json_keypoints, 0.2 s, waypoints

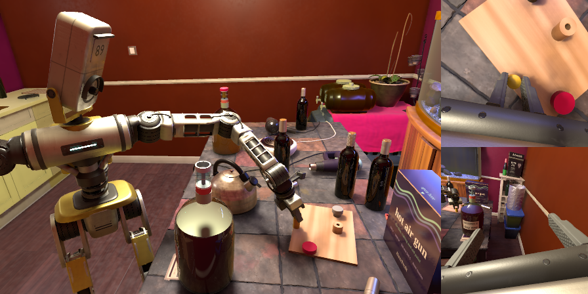R 248 -321 491, 71 69 -13, 68 -62 40, 110. L 400 617 60, 6 41 -91, 99 -15 0, 23. Base. Camera 1028 -4 707, -82 42 -39, 48 88 -5
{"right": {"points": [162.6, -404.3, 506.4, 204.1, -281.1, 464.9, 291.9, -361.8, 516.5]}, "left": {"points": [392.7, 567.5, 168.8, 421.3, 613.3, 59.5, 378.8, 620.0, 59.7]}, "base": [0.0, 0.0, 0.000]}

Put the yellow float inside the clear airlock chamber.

{"right": {"points": [162.6, -404.4, 506.4, 204.0, -281.1, 464.9, 291.9, -361.9, 516.5]}, "left": {"points": [400.7, 558.2, 190.2, 428.9, 603.2, 80.9, 391.2, 610.6, 81.0]}}
